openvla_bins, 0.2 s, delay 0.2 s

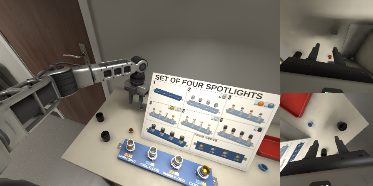R 462 263 300, 0 74 67, 52 57 -63, 54. L -25 54 590, -9 85 53, 87 33 -38, 44. Base. Camera 508, 0 -74 -67

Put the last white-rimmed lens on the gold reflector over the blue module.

128 128 128 128 128 128 125 132 133 138 126 129 129 101 128 128 128
